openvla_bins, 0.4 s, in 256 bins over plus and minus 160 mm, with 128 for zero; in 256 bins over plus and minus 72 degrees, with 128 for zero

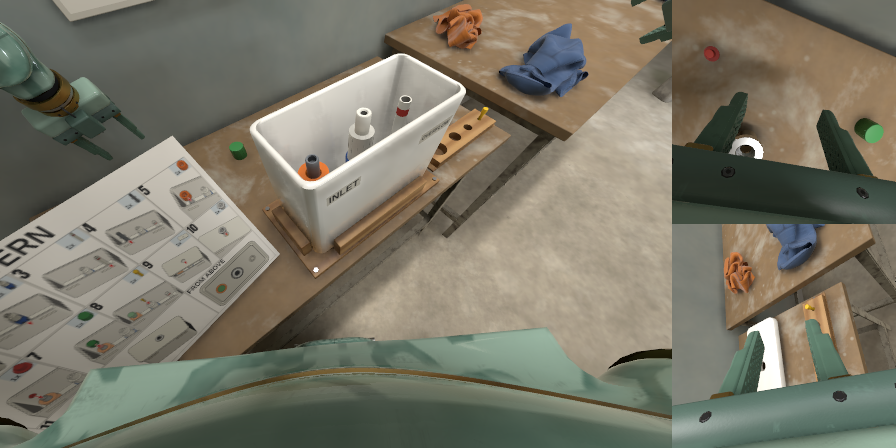R 423 -280 299, 27 -42 87, 54 81 23, 41. L -470 -177 490, -8 23 97, 71 -67 22, 68. Base. Camera 503, 0 -47 -88

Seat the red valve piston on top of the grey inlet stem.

128 128 128 128 128 128 95 77 176 166 110 120 86 157 128 128 128
